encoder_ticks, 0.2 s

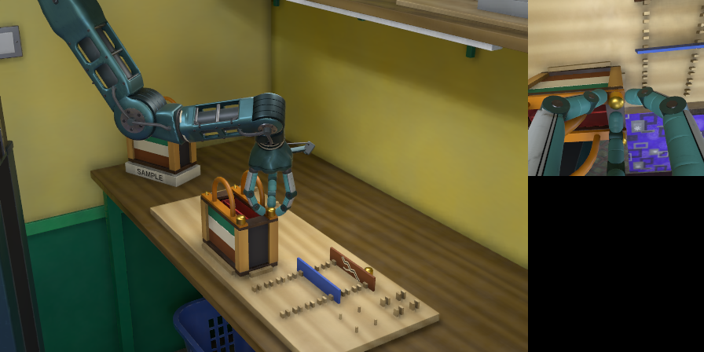R joints 20 24 78 41 -105 91, 499 -82 167, -1 0 -100, -20 -98 0, 26, tips 0 -21 153, 19 11 153, -18 10 153. Torso joints 823. Base. Camera 332 -1420 813, 10 91 -39, 99 -12 -1
2279,2320,2932,2513,855,3083,26,0,-21,153,19,11,153,-18,10,153,823,0,0,2048

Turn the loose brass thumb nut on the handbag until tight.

2279,2318,2926,2511,863,3078,27,0,-22,153,20,11,153,-19,10,153,823,0,0,2048
